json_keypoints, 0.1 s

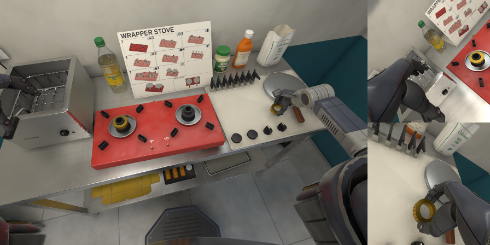R 517 -492 55, 0 0 -100, 94 -34 0, 49, tips 15 14 124, 24 77 126, 7 78 125, -9 41 58, -21 40 52. L 422 380 312, 0 0 -100, -98 20 0, 96, tips 15 12 123, 21 -106 124, 4 -106 125, -13 -107 122, -28 -104 102. Base. Head -7 57. Camera 102 -9 667, 54 -6 -84, -12 -99 0
{"right": {"points": [517.9, -491.2, 174.5, 485.0, -480.2, 54.6, 549.6, -503.3, 54.4], "thumb": [15.5, 14.2, 124.5], "index": [23.5, 77.2, 125.6], "middle": [6.5, 78.3, 125.4], "ring": [-9.4, 40.6, 57.8], "little": [-21.3, 40.5, 52.2]}, "left": {"points": [422.1, 379.7, 431.8, 364.9, 391.2, 312.0, 478.6, 368.3, 311.6], "thumb": [15.1, 12.0, 123.1], "index": [21.1, -105.7, 124.2], "middle": [4.0, -106.2, 125.3], "ring": [-12.5, -106.9, 121.5], "little": [-28.1, -104.4, 102.2]}, "base": [0.0, 0.0, 0.000], "head": [-0.121, 0.999]}

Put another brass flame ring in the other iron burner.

{"right": {"points": [518.3, -484.9, 176.8, 492.1, -476.4, 56.9, 543.1, -494.4, 56.7], "thumb": [16.2, 33.6, 121.6], "index": [22.6, 67.6, 124.4], "middle": [6.3, 68.7, 123.1], "ring": [-10.5, 41.4, 56.9], "little": [-20.9, 40.5, 52.0]}, "left": {"points": [421.9, 379.8, 431.9, 364.7, 391.2, 312.0, 478.4, 368.3, 311.7]}}
